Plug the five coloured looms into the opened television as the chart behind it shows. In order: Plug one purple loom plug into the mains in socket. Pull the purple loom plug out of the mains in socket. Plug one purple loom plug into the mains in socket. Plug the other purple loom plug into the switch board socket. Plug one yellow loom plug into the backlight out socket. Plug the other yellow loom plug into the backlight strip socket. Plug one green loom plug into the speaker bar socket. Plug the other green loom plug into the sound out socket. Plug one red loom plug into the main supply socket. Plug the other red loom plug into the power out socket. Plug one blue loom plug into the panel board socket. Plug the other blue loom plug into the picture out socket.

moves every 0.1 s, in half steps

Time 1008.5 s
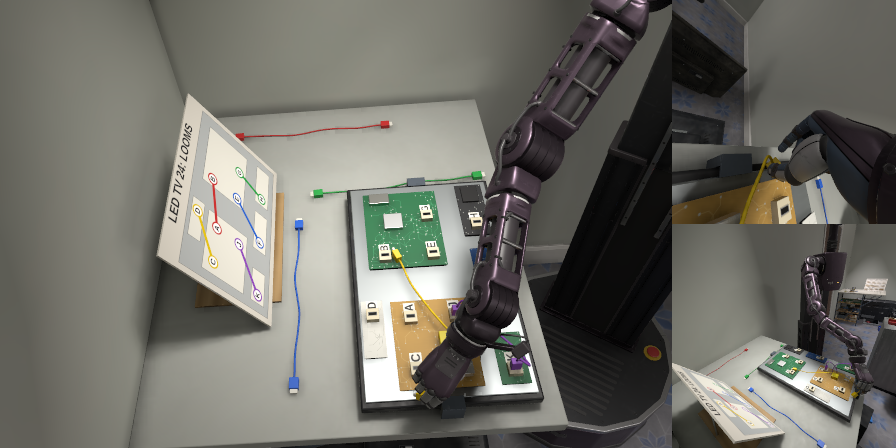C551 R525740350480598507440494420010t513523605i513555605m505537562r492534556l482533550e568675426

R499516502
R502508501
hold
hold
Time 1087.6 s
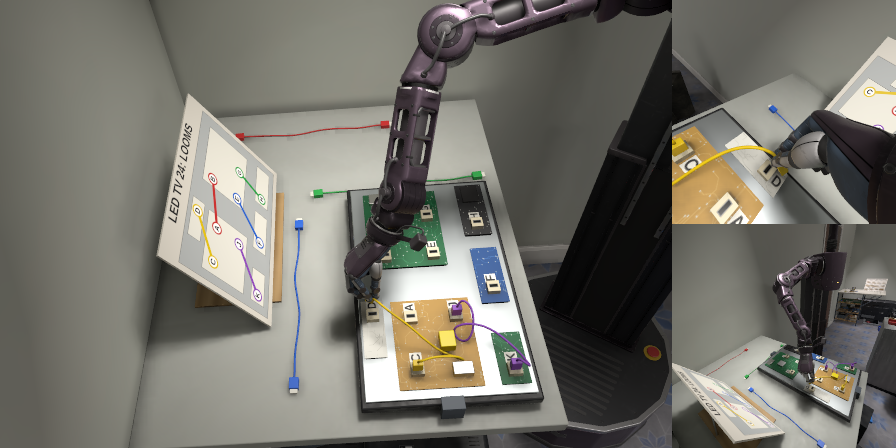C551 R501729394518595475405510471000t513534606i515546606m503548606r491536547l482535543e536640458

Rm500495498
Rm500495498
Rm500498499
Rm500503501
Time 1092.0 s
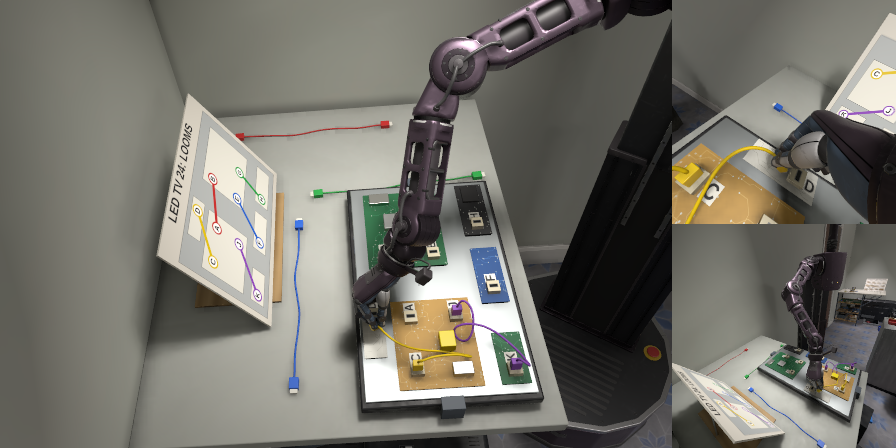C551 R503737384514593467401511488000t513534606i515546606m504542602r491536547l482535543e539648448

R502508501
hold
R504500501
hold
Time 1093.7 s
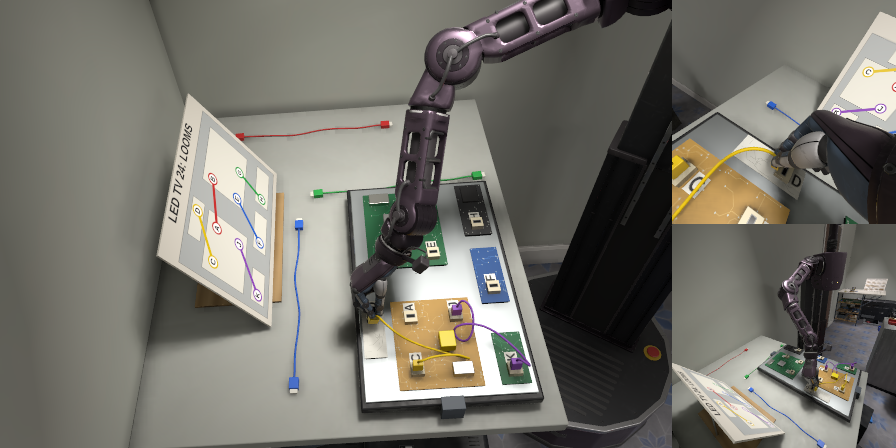C551 R502736389514593467401511488000t513534606i515546606m504542602r491536547l482535543e538647453

R499496516
R500498515
R501498511
hold
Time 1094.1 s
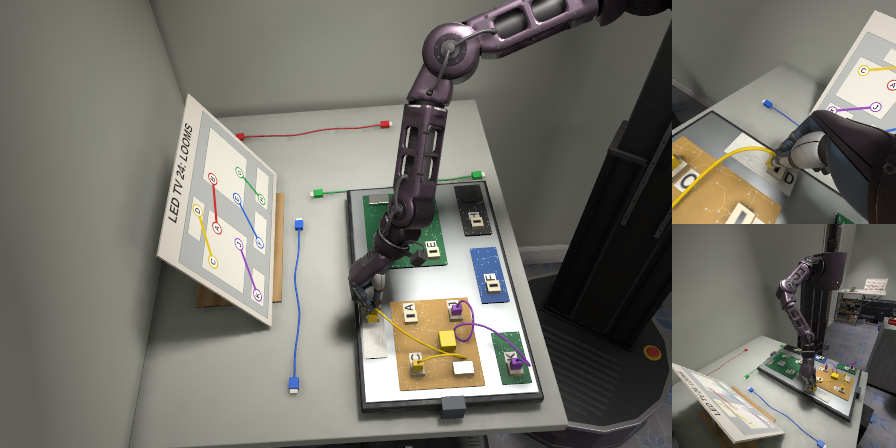C551 R501735392514593467401511488000t513534606i515546606m504542602r491536547l482535543e538646455

hold
hold
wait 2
R502498501
R502494501
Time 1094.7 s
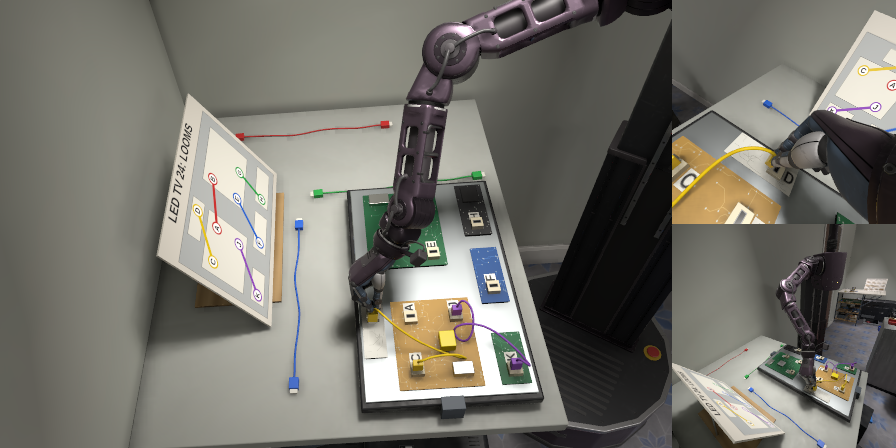C551 R501735392514593467401511487000t513534606i515546606m504542602r491536547l482535543e538646455

R504490501
R505486504
R504486507
R503488511
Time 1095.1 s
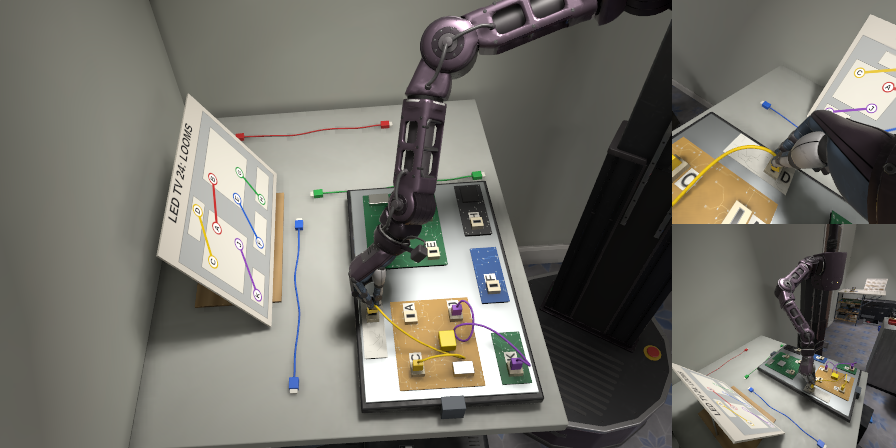C551 R502733393514593467401511488000t513534606i515546606m504542602r491536547l482535543e537645457

R503494509
R502496507
R503498503
hold
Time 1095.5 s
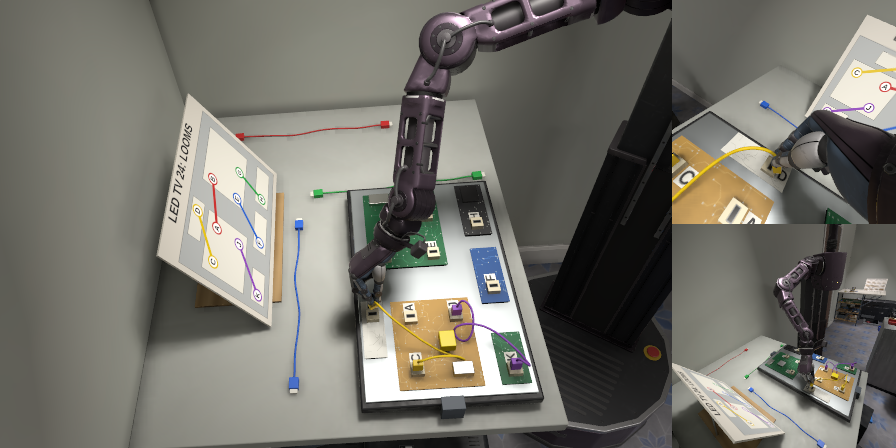C551 R502732394514593467401511488000t513534606i515546606m504542602r491536547l482535543e537644459

hold
hold
hold
R502498499498504501500
R502498499496510501500
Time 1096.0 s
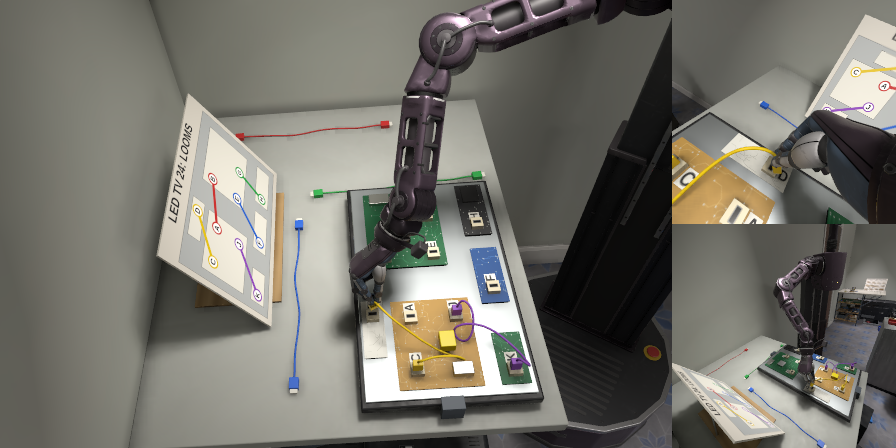C551 R502732394513593466401510489000t513534606i515546606m504542602r491536547l482535543e537645459

R502498499494518500500
R502500499489524501500
R503500497487532502500
R503500497485536502500e505516497
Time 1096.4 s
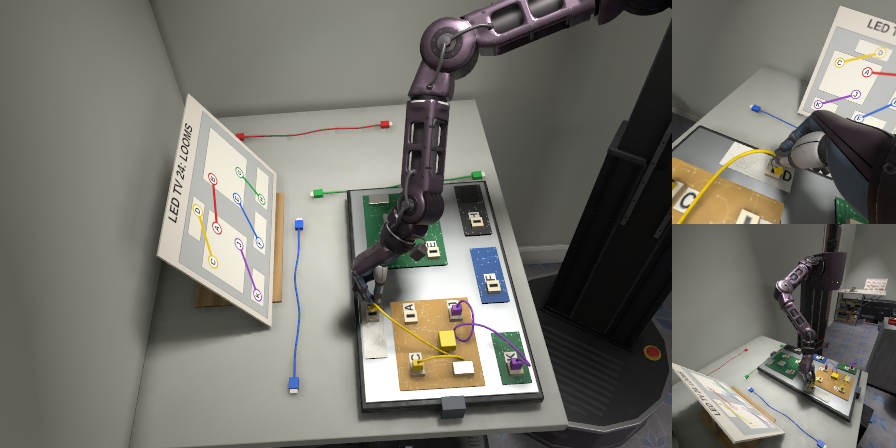C551 R502733393506590457401510508000t513534606i515546606m504542602r491536547l482535543e538647460

R503500497485534502500
R503500497487530502500
R502500499491522502500
R502498499494514500500
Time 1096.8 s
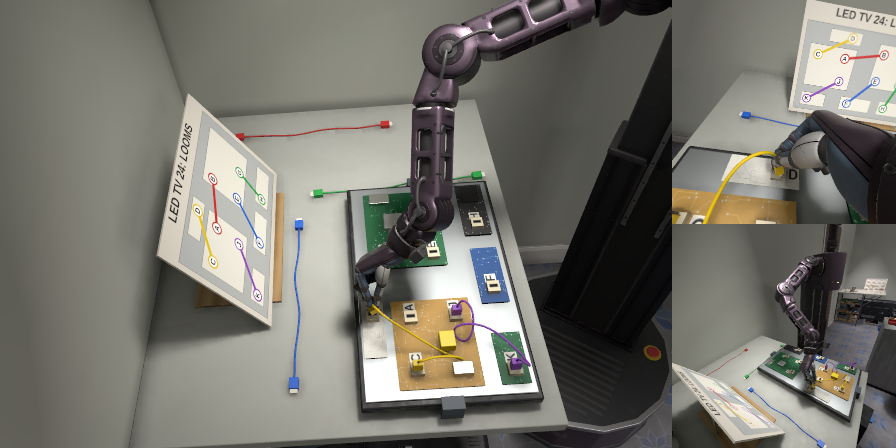C551 R501732393496586449404511526000t513534606i515546606m504542602r491536547l482535543e539650459

hold
hold
hold
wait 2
R504500501499496502500
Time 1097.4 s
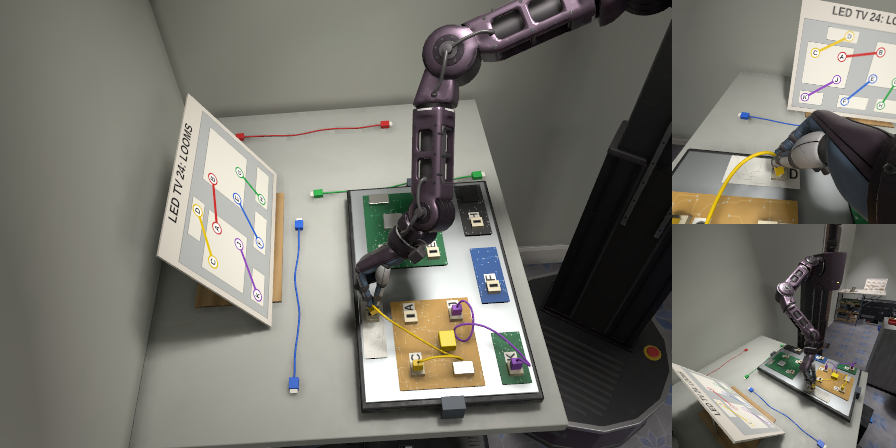C551 R501733393495586449404511527000t513534606i515546606m504542602r491536547l482535543e539650459

R504500501496490505500
R504500501491480508500
R504498501488472511500e507514533
R503500503488466513500e511524539
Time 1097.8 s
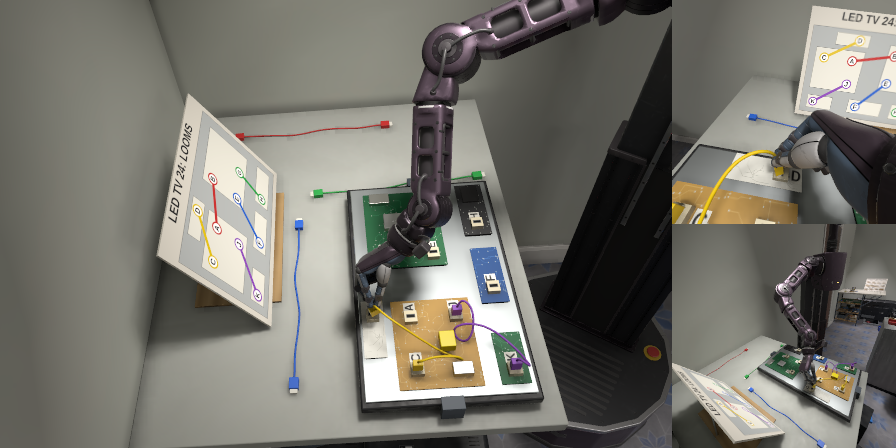C551 R502733392498583444401507514000t513534606i515546606m504542602r491536547l482535543e540652463

R503500503488464513500e516528543
R504500501486466512500
R504500501488468513500
R506500500491476510500e518528524
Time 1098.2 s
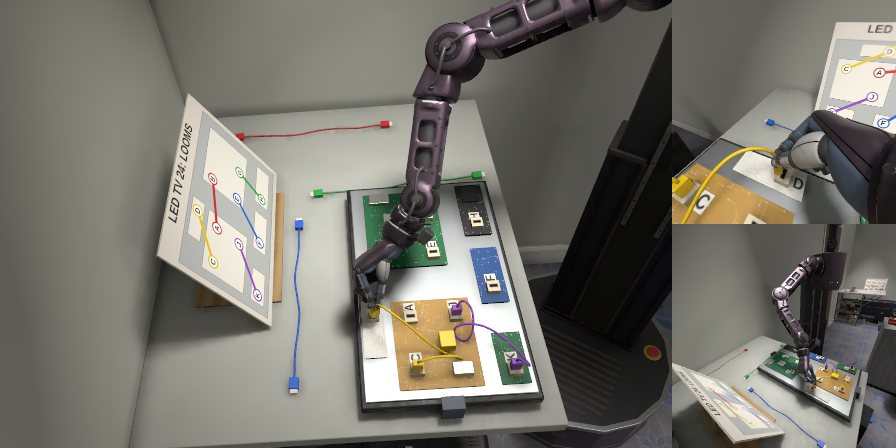C551 R502733393505578438401498489000t513534606i515546606m504542602r491536547l482535543e543657470

R504500501494484507500
hold
hold
hold
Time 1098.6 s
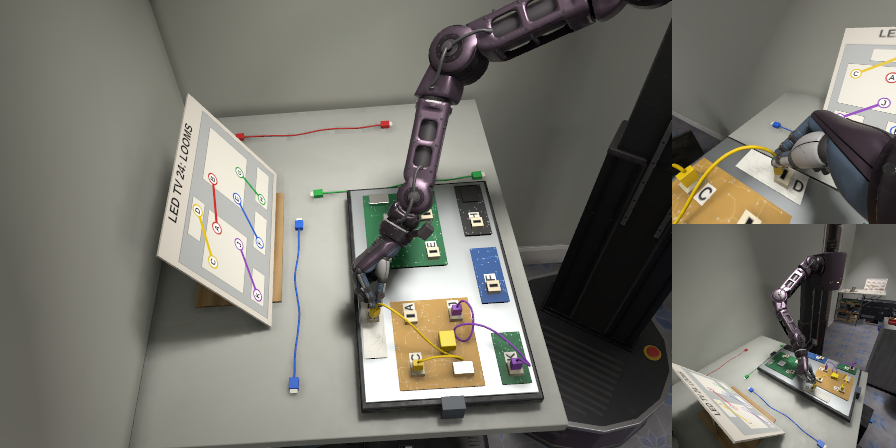C551 R502733393508576436402495482000t513534606i515546606m504542602r491536547l482535543e545660472

hold
hold
R504498499498508501500
R504498499498516501500
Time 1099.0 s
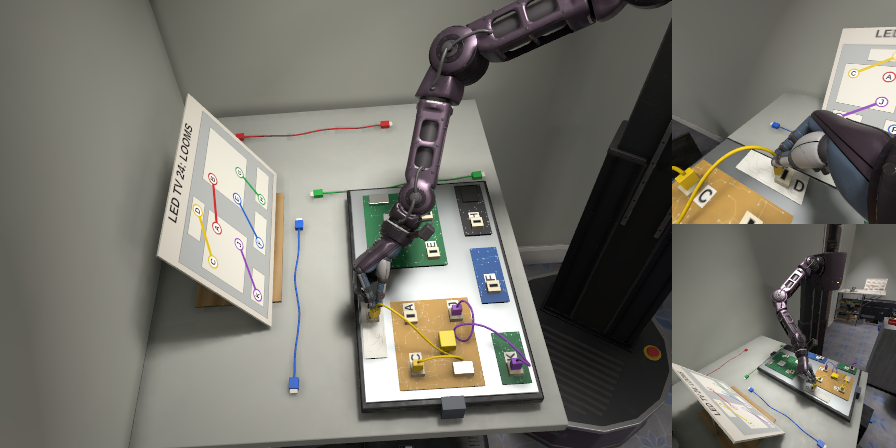C551 R503733393505576435401494486000t513534606i515546606m504542602r491536547l482535543e545660473

R506498502498528501500e513518504
R508500502498536501500e520528504
R510502503498540501500e521532498
R508498500498540501500e517528491
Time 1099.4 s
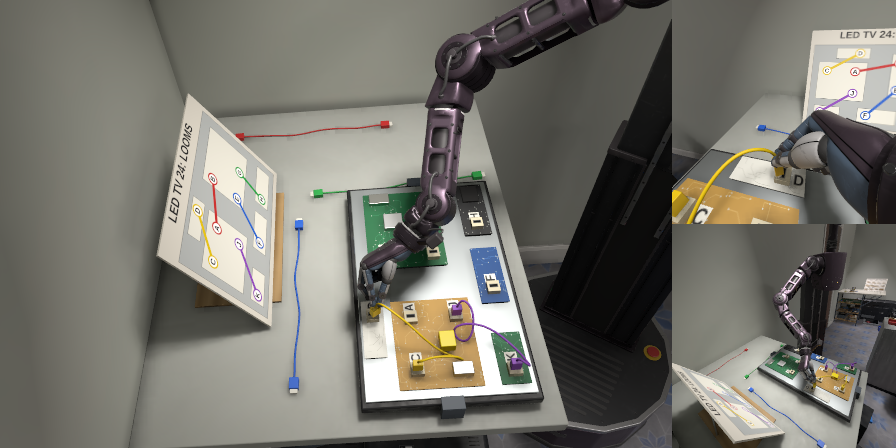C551 R503733393488575434401494511000t513534606i515546606m504542602r491536547l482535543e548665473

R509498498498542501500e523534486
R506500500498540501500e527538481
R506500500497540503500
R506500500497542503500
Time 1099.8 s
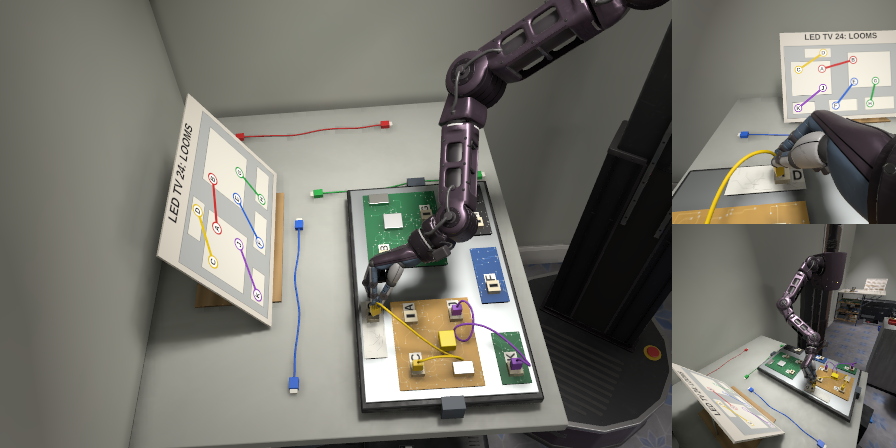C551 R503733394466573440410493543000t513534606i515546606m504542602r491536547l482535543e554673468

R507500498497542503500e531536466
R507500498498540501500e538540465
R506502500498532501500
R504500499498522501500e526522476
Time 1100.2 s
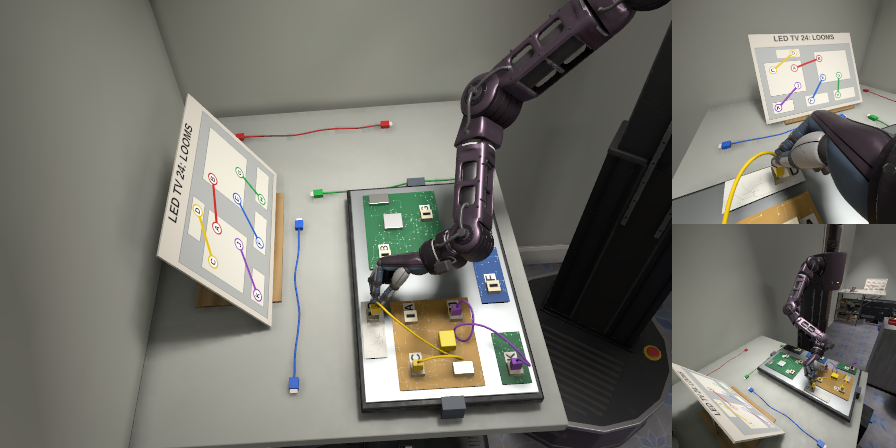C551 R504733394454572448421494561000t513534606i515546606m504542602r491536547l482535543e559679463

R502498499498512501500
hold
hold
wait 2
R500500500500502500500
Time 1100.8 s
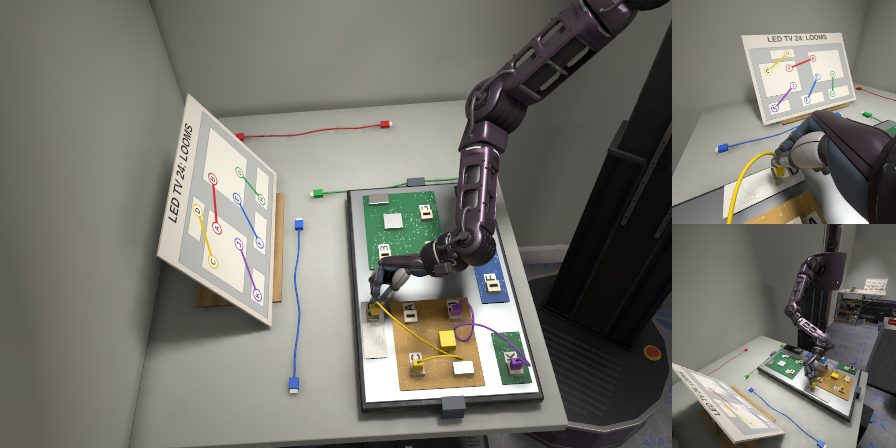C551 R504733394452571449423494564000t513534606i515546606m504542602r491536547l482535543e561680461

R500500500500504500500e508506494
R498502501500506500500e513510491
R497504503500508500500e516512490
R497502503498508499500e513510491
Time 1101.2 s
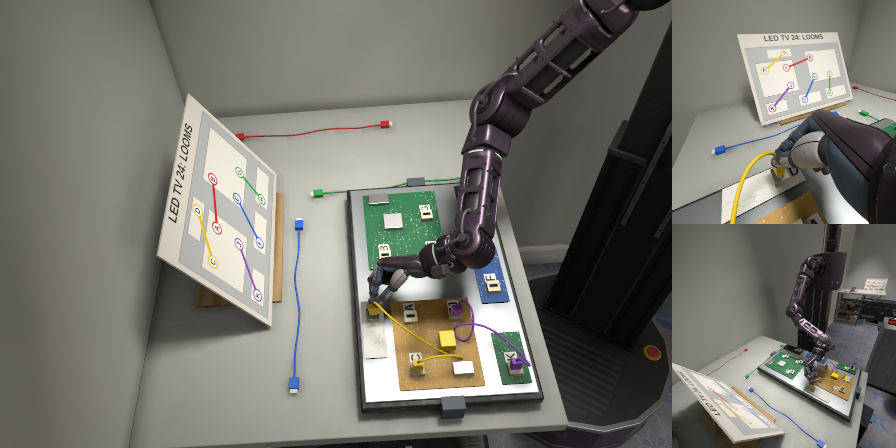C551 R503734394450571451426494567000t513534606i515546606m504542602r491536547l482535543e564682459

R499500502498506499500e511508493
Rm499501500
R502500501
Rm499501501
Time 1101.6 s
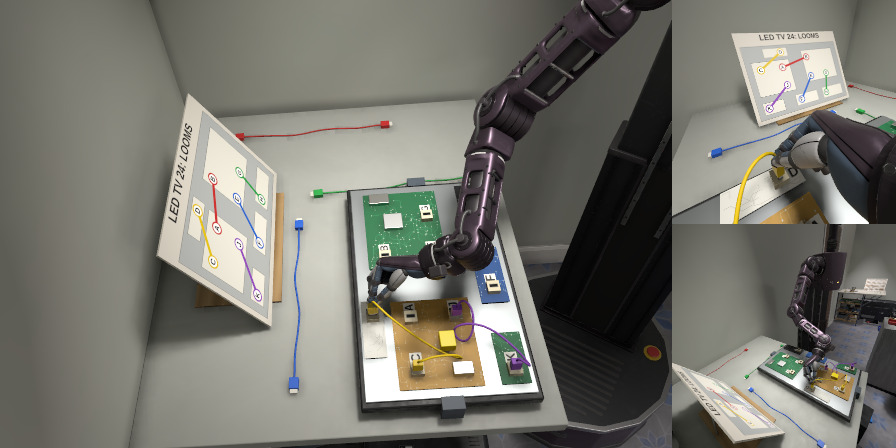C551 R502734395449571452428495569000t513534606i515546606m503542602r491536547l482535543e565683458

hold
hold
Rm501501501
hold
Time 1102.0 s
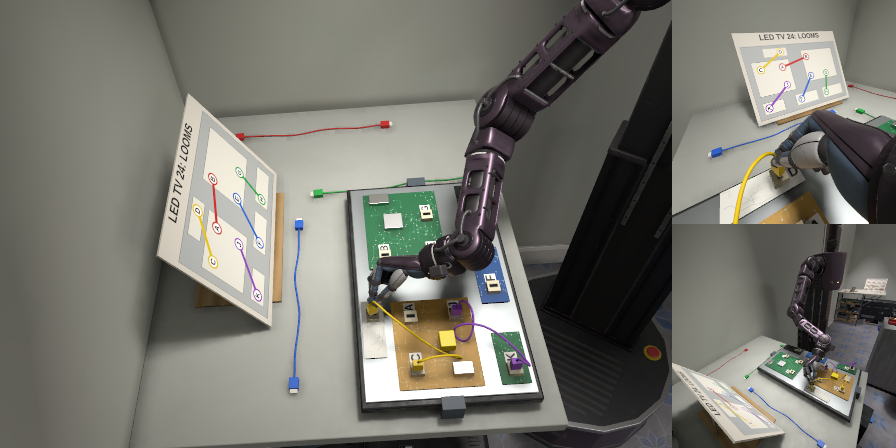C551 R502734395449571452428495569000t513534606i515546606m503542603r491536547l482535543e565683459

hold
Rm501500500
Rm500500499
R501500498500502500500
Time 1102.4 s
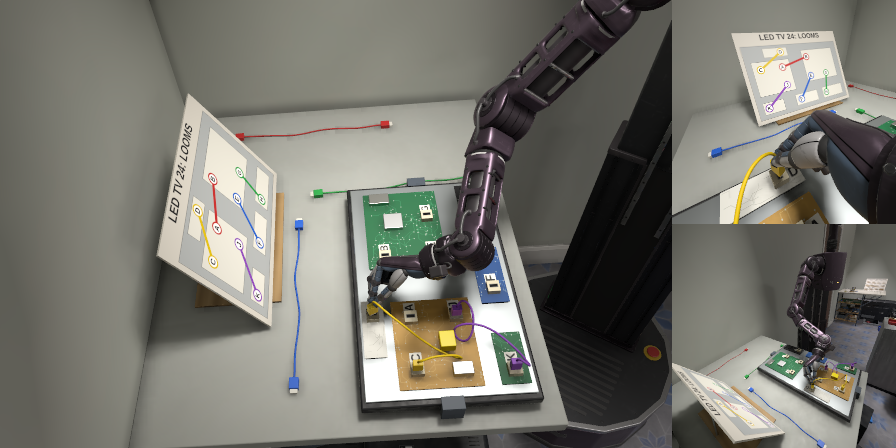C551 R502734395449571452428495569000t513534606i515546606m504542603r491536547l482535543e565683459

R502500499500506500500
R502498499500508500500e512508487
R503498497500510500500e518512482
R502500499499512502500e517510478
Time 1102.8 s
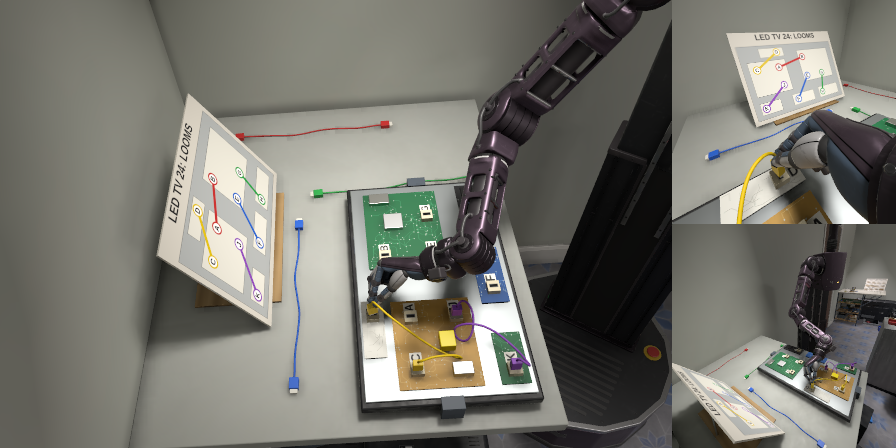C551 R502734394447571454431495572000t513534606i515546606m504542602r491536547l482535543e567684456

R504500499501514502500
R505500497500516500500e514506473
R502500499500516500500
R503500497500514500500e517506472
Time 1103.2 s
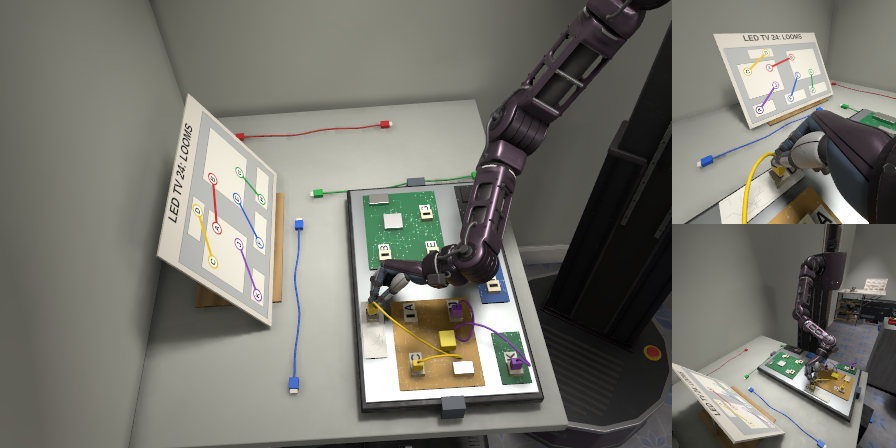C551 R503734394442571460439495579000t513534606i515546606m504542602r491536547l482535543e570686451

R502500499500514500500
R503500497500512500500
R502500499500512500500e513504477
hold
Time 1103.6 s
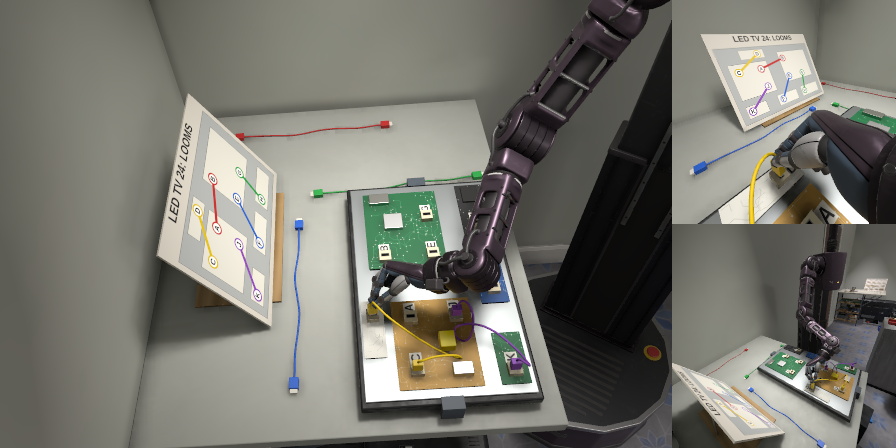C551 R503734394439571465447495584000t513534606i515546606m504542602r491536547l482535543e573686446

R502500499502504501500
hold
hold
hold
